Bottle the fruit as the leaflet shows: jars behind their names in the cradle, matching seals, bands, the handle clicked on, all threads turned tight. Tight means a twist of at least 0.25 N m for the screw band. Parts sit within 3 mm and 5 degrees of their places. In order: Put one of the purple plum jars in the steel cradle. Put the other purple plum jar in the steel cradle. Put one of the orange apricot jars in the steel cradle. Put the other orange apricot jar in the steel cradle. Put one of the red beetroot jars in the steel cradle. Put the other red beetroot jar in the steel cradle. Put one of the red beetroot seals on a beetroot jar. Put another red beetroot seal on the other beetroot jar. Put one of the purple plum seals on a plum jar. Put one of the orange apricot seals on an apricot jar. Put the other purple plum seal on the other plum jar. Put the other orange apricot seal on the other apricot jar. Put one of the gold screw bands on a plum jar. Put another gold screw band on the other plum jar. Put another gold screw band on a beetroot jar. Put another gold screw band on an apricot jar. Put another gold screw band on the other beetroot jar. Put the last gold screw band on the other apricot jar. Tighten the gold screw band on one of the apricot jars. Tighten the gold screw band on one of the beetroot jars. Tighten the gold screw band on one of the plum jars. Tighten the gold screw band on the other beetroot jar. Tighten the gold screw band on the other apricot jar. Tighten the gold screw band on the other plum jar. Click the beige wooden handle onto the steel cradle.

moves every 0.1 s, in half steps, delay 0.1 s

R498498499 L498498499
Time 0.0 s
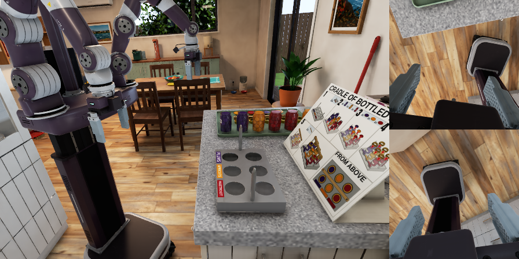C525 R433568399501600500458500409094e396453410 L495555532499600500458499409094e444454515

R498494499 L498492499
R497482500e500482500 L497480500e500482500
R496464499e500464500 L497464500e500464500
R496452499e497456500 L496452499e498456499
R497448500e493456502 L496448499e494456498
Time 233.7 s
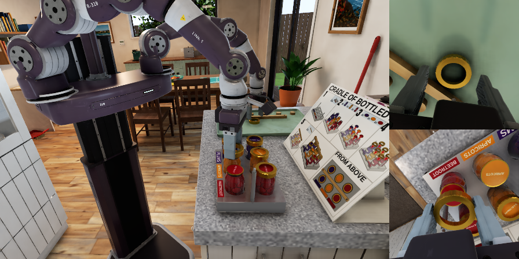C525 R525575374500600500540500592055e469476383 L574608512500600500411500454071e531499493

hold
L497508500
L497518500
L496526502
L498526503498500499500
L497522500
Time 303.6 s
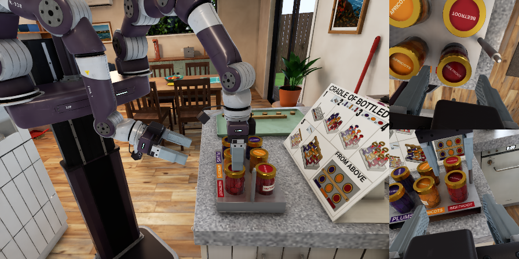C525 R494574377592538491491500400081e429484384 L525583374500600500491500400067e490476409

L497500500
L497510500
L497520500
L497530500
L497534500
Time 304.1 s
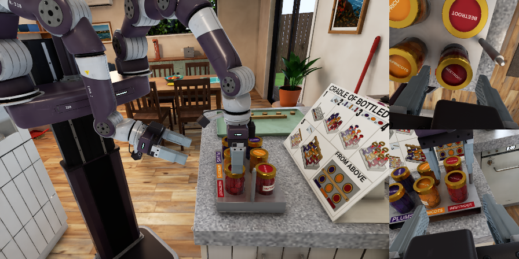C525 R494574377592538491491500400081e429484384 L525586374500600500491500400067e491478408

L497528500
L496520502500500500477
L497510500
L497502500500502500500
hold
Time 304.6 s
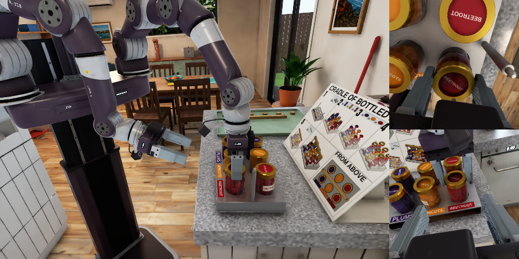C525 R494574377592538491491500400081e429484384 L525592374500600500491500400056e492483407

hold
L497494500500480500500
L497482500500458500500
L499466502500434500500
L497452500500414500500
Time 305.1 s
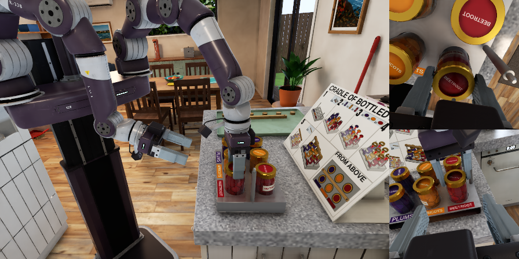C525 R494574377592538491491500400081e429484384 L525590374500600500513500401056e492482407

L496442502498406499500
R499498502 L497436500498402499500
R516498499 L497432500500402500500
R538498496 L498430499500404500500
R562498494 L498428499500402500500
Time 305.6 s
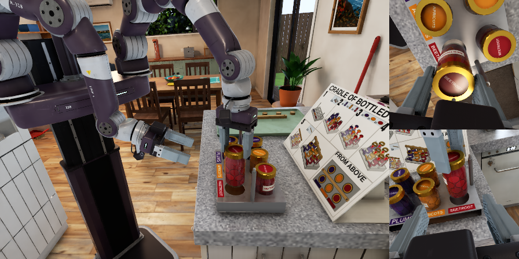C525 R497574377592538491491500400081e429485384 L525574374500600500586500449056e489471410

R576498494 L497428500500402500500
R566496495500502500500 L497426500500402500500
R545496496 L497428500500408500500
R521496498 L497442500500426500500
L496458502500448500500
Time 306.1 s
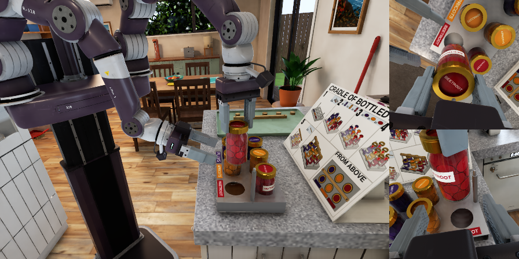C525 R514574375592538491490500401081e435488383 L525556374500600500593500536056e484460414

L497476500500472500500
hold
hold
hold
hold
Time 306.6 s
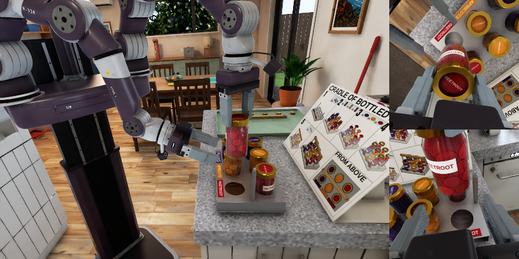C525 R514574375592538491490500401081e435488383 L525553374500600500586500552056e483458415

hold
L494494501
R494498501 L494494501
hold
hold
hold
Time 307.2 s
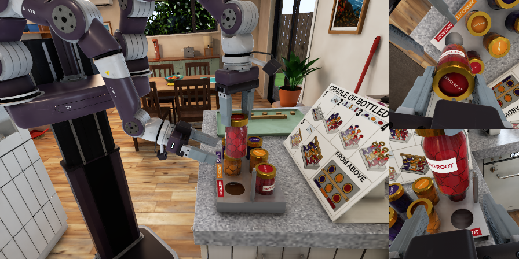C525 R514574375592538491490500401081e435488383 L525552374500600500586500552056e483458415

R518496499
R542496494
R556498492
R562496491500500500497 L497496500
R548496493
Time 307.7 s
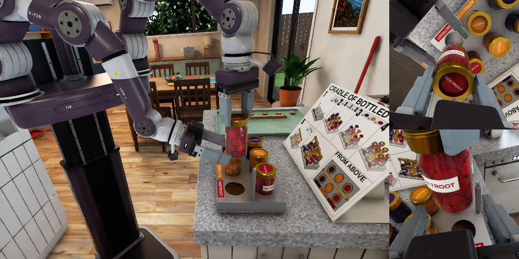C525 R524574374592538491490500401079e438490383 L525552374500600500586500552056e483458415

R528496496500500500497
R511496498 L494494501498498499500
R500496500498500499497
hold
R496498499501500498497 L497496500500502500500
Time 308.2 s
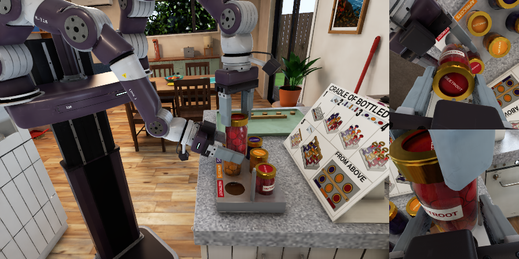C525 R530573373592537490490499401072e440493382 L525552374500600500585500552056e483457415

L497496500500520500500
R497498500500500500497 L497496500500546500500
L496496499501572498500
R497496500500500500497 L496496499501592498500
R496498499 L497496500500600500500
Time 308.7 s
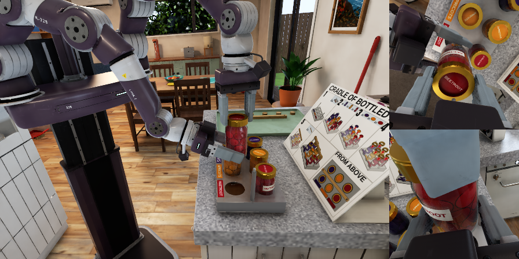C525 R530573373592537491490500401063e440493382 L525553374501600500599499512056e483458415

R497498500500500500497 L496496502500602500500
R497498500 L494496501500602500500
R497498500500500500497 L496496499502602501500
L497496500502604501500
R497498500500500500497 L496496502500602500500
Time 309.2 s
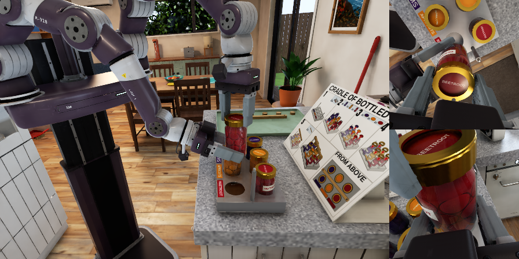C525 R530574373592537491490500401060e440493382 L525553374500600500566500425056e483458415

R497498500500500500497 L494496501500602500500
R497496500500500500497 L494496501502604501500
R497496500501500498497 L496496502502602501500
R497498500501500498497 L496496502500602500500
L497498500500602500500
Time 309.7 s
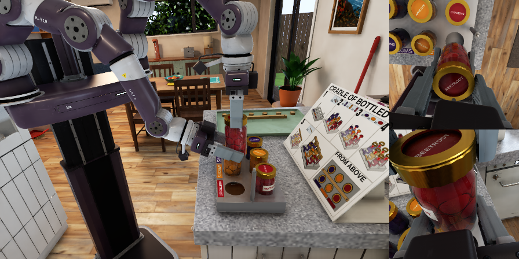C525 R530573373592537490490499401060e440493382 L525553374500600500474500403056e483458415

L497496500500604500500
L496496502500602500500
L494496501501602498500
L494496501501604498500
L496496502500602500500
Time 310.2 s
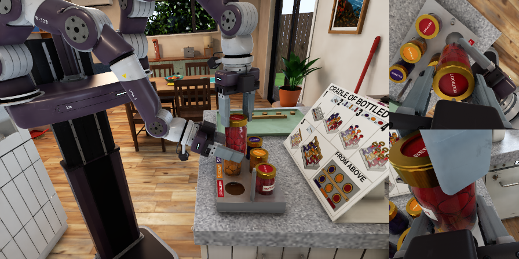C525 R530574373592537490490499401060e440493383 L525553374500600500405500469056e483458415

R497496500502500501497 L497496500500602500500
L497496500501604498500
R497498500501500498500 L497496500501604498500
R496498499501500498497 L496496502500602500500
L496496502500602500500
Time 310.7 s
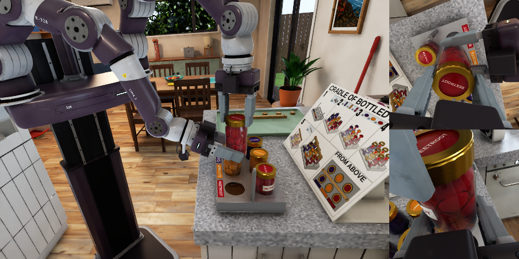C525 R530573373592537490490500401060e440493382 L525553374500600500422500562056e483458415

R496498499500500500497 L497496500501596498500
R497498500500500500497 L497496500501560498500
R497496500501498498497 L494496501500520500500
hold
R497496500500498500497
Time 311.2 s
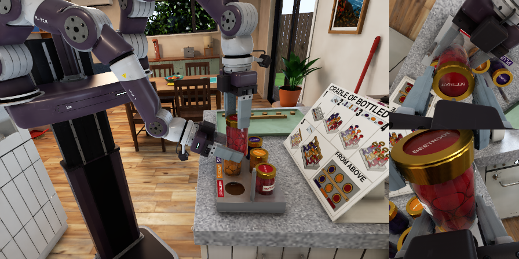C525 R530574373592537490490500401057e440493382 L525553374500600500466500594056e483458415

R497498500500500500497
R499498502500500500497
R497496500500498500497
R497496500500498500497
R498496499501498498497
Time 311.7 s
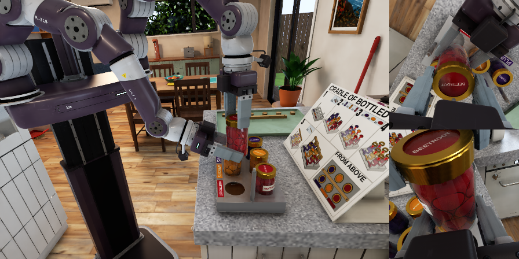C525 R530573373592537490490499401057e440493382 L525553374500600499466501594056e483458415

R497498500501498498497
R497498500500500500497
R497498500500500500497
hold
L496496502500506500500
R497496500500498500497 L496496502502522501500
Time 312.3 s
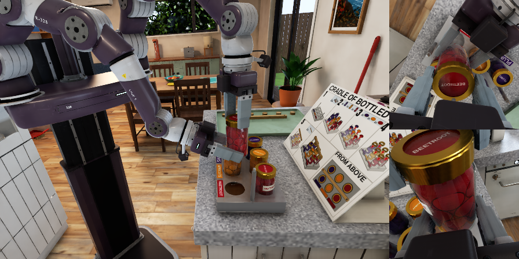C525 R530574373592537490490500401057e440493382 L525553374500600499466501594056e483458415

L496496502502538501500
L496496502501532498500
hold
hold
hold
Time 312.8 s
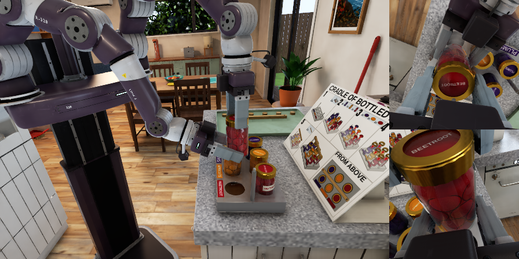C525 R530574373592537490489499401058e440493383 L525553374501600499484501599056e483458415

R497498500501498498522 L496496502502502501500
L496498502502500501500
hold
R492498501
R473498503 L496494499
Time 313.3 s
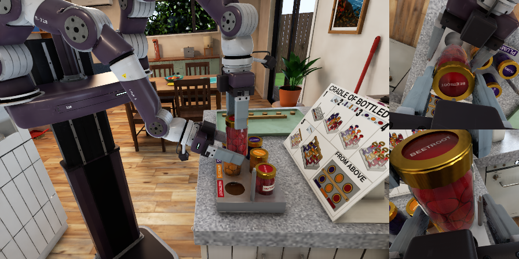C525 R530573373592537491490500401080e440493382 L525554374500600500484500599056e483458415

R449496505 L496496499498498499500
R424496508 L496510499499480502500
R406498510 L496530499499458502500
R397498511 L496552499499432502500
R393498513 L497568498499410502500
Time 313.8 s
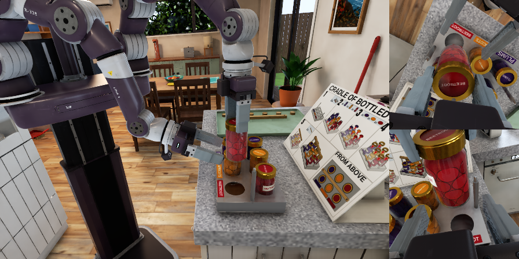C525 R515573375592537491490500400080e435488383 L525557374499600499469500595056e484460414

R407500511 L498574499500402500500
R427500508 L497574500500400500500
R459500505 L497564500498400499500
L497548500498398499500
L497534500500398500500
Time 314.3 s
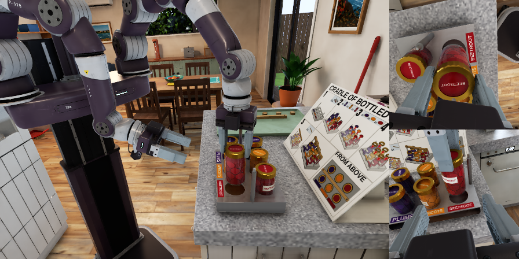C525 R493573377592537491490500400080e429484384 L525577373500600498405500532056e489472410

L496526502500398500500
L497524500498400499500
L497528500497402500500
L496532502499410502500
L499530502500424500500
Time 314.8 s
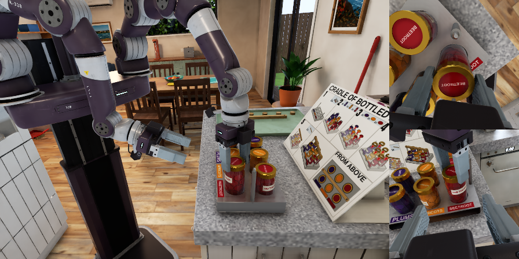C525 R493574377592537491490500400080e429484384 L525586373501600499414500448056e490479408

L499520502500454500500
L497510500500480500500
hold
hold
R497498500 L496498502500500500500
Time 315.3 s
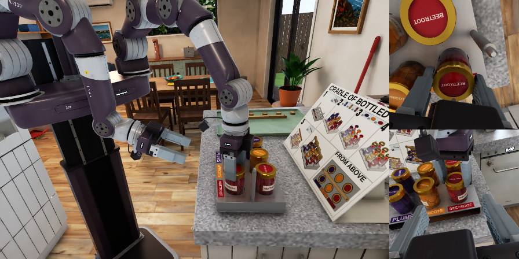C525 R493574377592537491490500400080e429484384 L525593373502600499448500414056e491483407

hold
hold
hold
L497500500500502500512
hold
hold
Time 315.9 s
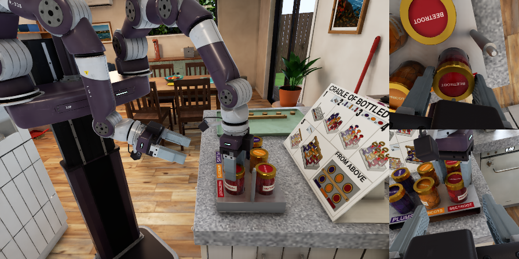C525 R493574377592537491490500400080e429484384 L525593373501600499448500415064e491483407

L497496500
L497486500502500501500
L496472505502496501500
L498458519502478501500
L500452537502458501500
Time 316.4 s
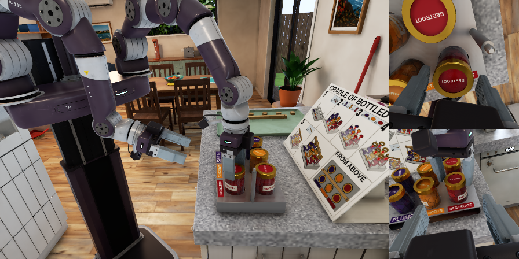C525 R493574377592537491490500400080e429484384 L525590374501600500449500414068e491481407

L500464567500442500500
L500482590499434502500
L501492583499442502500
L500496560500458500500
L499498532503478500500
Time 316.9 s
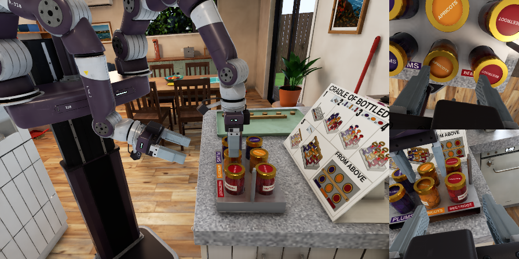C525 R493574377593537491490500400080e429484384 L526583391500600499497499400068e492470418

hold
hold
L496498499500500500500
hold
hold
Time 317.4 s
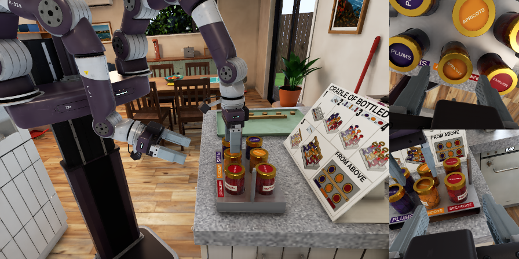C525 R493574377592537491490500400080e429484384 L526583395500600500507500400068e492469420

hold
hold
L500498500
L501498498
hold
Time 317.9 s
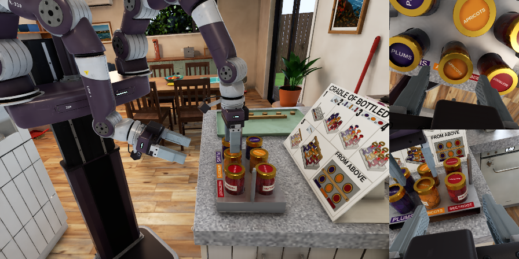C525 R493574377592537491490500400080e429484384 L526583395500600500507500400068e492469420

hold
hold
L497504500
L498512499
L498520499
L498528499
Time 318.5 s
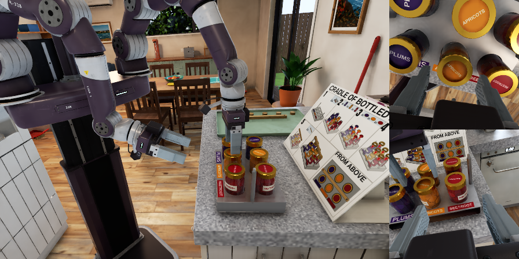C525 R493574377592537491490500400080e429484384 L526584395500600500507500400068e493470419

L500528500
L497528500
L497520500
L497510500500500500477
L497502500500502500500
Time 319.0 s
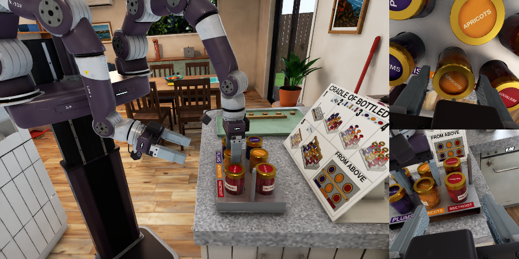C525 R493574377592537491490500400080e429484384 L527592395500600500507500400068e495476418

hold
L497500500
hold
hold
L497490500500482500500
L497480500500460500500
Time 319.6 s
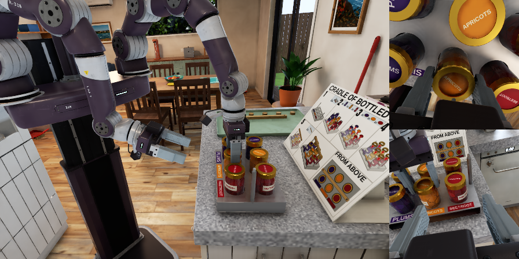C525 R493574377592537491490500400080e429484384 L526592395500600500508500400055e495477417

L498464499498434499500
L497454500498414499500
L497444500498406499500
R498498503 L496438499500404500500
R510498510500498500500 L497432498500404500500
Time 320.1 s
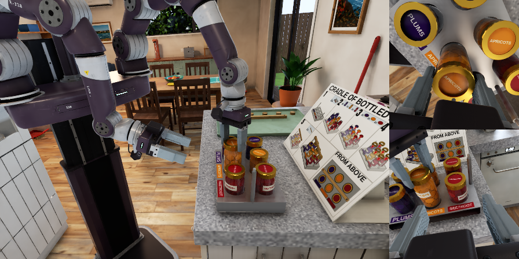C525 R493574377592537491490500400080e429484384 L526582395500600500573500432055e493469419

R524498521500494500500 L498430499500404500500
R543498537500490500500 L500428500497404500500
R556500549500488500500 L497428500497404500500
R563498557500488500500 L497426500500402500500
R561498555500488500500 L497430500500406500500
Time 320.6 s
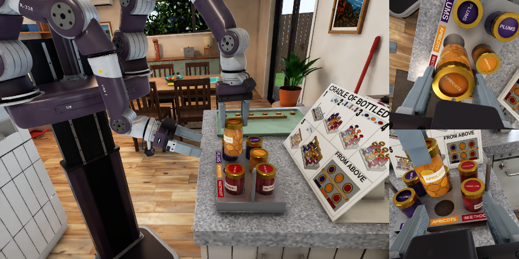C525 R503574385593537497496500400080e432486387 L526565395500600499600500508055e487457424

R548498543500490500500 L497442500500426500500
R531498528502492501500 L498458499500448500500
R514496515 L497478498500474500500
L497490498500492500500
hold
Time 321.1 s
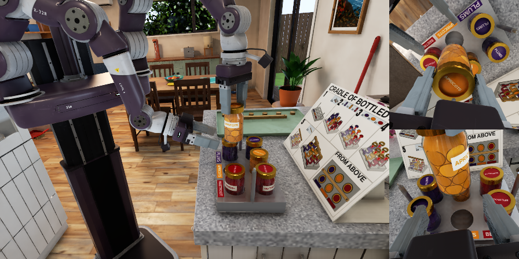C525 R515574395593537504504500400080e436488391 L526553395500600500577500564055e483451427

hold
R516498499
R537498500
R554496501
R559496501500500500497
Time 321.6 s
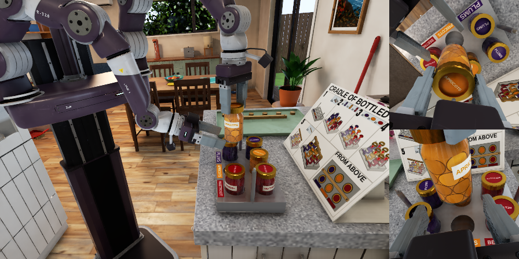C525 R521574395593537504504500400080e437489391 L526552395500600500577500564055e483451427

R546496502
R524496501498500499497
R507496500
R500496500500500500497 L494494501501498498500
hold
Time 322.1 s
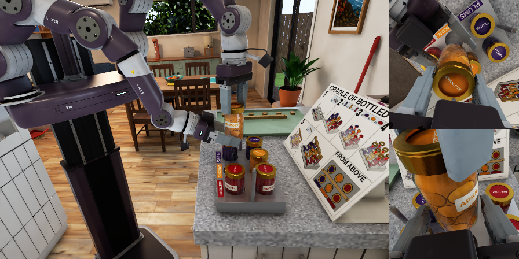C525 R530573395593537504504500400071e441493391 L527552395500600500577500564055e483451427

R496498499500500500497 L497496500500502500500
L497496500500522500500
R497498500500500500497 L497496500500546500500
L496496499500572500500
R497498500500500500497 L496496499500592500500
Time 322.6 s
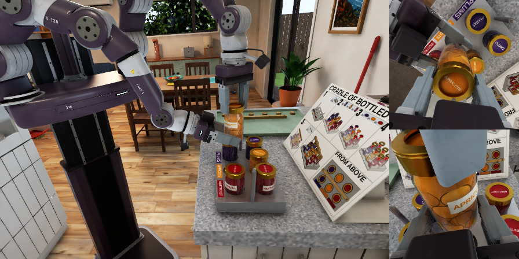C525 R530573395593537504504500400066e441493391 L527553395500600500587500550055e483451427

L496496499500600500500
R496498499500500500497 L496496499500600500500
L496496499500602500500
R497496500500500500497 L497496500500602500500
L497496500500600500500
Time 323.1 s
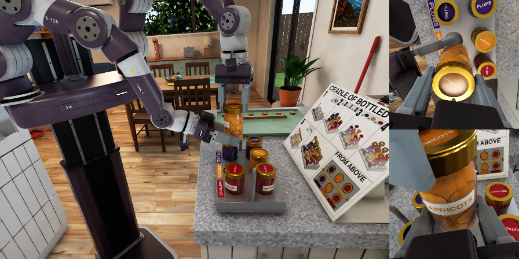C525 R530574395593538504504500400058e441493391 L527553395500600500587500451055e483451427

R496496502500500500497 L496498499500600500500
L496498499500602500500
R497496500501500498497 L496496499500604500500
R497496500501498498497 L496496499498604499500
R497498500500498500497 L496498499498602499500
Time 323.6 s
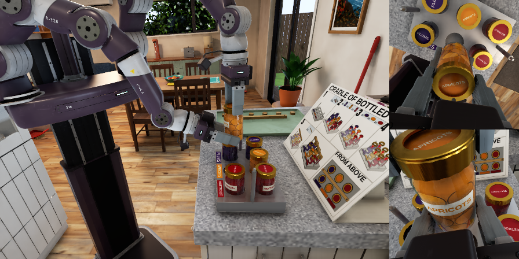C525 R530573395593537504504500400058e441492391 L527553395500600501507501400055e483451426

R497498500500500500497 L497496498500602500500
R496498502500500500497 L496496499500602500500
R496498502501500498497 L496496499499604502500
R496498502501500498497 L496496499499602502500
L496496499499602502500
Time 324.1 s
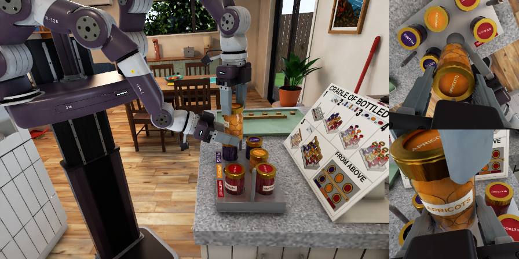C525 R530574395593537504504500400058e441493391 L527553395500600501421501439055e483451426

R497496500 L496496499500602500500
R497496500500500500497 L496496499500604500500
R497496500500500500497 L496496499500602500500
R497498500500500500497 L496496499500604500500
R497498500500498497497 L496496499500604500500
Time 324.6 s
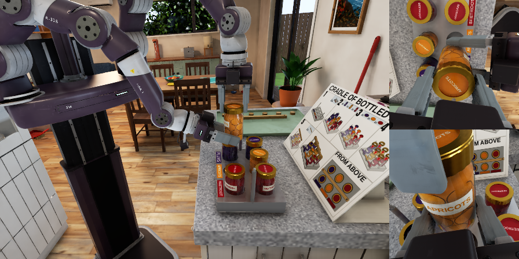C525 R530574395592538504504500400058e441492392 L527553395500600500405500532055e483451426

R497498500500498497497 L496496499500602500500
R497498500500500500500 L496496499500596500500
L496496499500558500500
L497496500500520500500
R496496502500498500497
